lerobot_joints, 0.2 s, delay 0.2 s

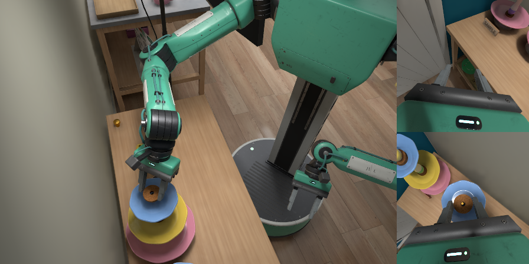R joints 67 28 -59 86 52 -87 -146, 743 -151 316, 41 7 -91, 22 -97 3, 48. L joints 23 45 -73 130 -12 -91 -91, 436 195 120, 70 17 -70, 23 -97 -1, 59. Torso joints 744. Base. Camera 956 170 1051, -48 -37 -79, -62 79 1
{"right_j1.pos": 66.5, "right_j2.pos": 28.1, "right_j3.pos": -59.3, "right_j4.pos": 86.1, "right_j5.pos": 51.8, "right_j6.pos": -86.9, "right_j7.pos": -145.9, "right_grip.pos": 44, "left_j1.pos": 23.0, "left_j2.pos": 44.7, "left_j3.pos": -73.2, "left_j4.pos": 129.7, "left_j5.pos": -11.9, "left_j6.pos": -91.2, "left_j7.pos": -91.4, "left_grip.pos": 54, "t1.pos": 744.4, "forward.pos": 0.0, "left.pos": 0.0, "turn_left.pos": 0.0}

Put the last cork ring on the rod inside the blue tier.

{"right_j1.pos": 66.2, "right_j2.pos": 27.8, "right_j3.pos": -59.5, "right_j4.pos": 85.7, "right_j5.pos": 51.4, "right_j6.pos": -86.4, "right_j7.pos": -145.9, "right_grip.pos": 35, "left_j1.pos": 23.0, "left_j2.pos": 44.7, "left_j3.pos": -73.2, "left_j4.pos": 129.7, "left_j5.pos": -11.9, "left_j6.pos": -91.2, "left_j7.pos": -91.4, "left_grip.pos": 54, "t1.pos": 744.4, "forward.pos": 0.0, "left.pos": 0.0, "turn_left.pos": 0.0}
